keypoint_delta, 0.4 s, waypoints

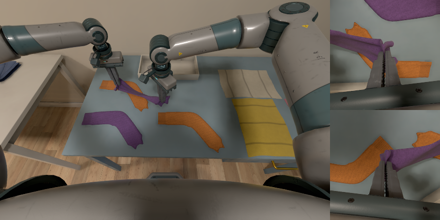R -12 518 384, 0 100 0, -61 0 79, 3. L -250 519 492, 1 100 0, -100 1 -8, 3. Base. Head 0 58. Camera 1512, 0 85 53, 100 0 0

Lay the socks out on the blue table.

R420509470495499503501499496 L419508470504501501495501500 B500500500 E501500
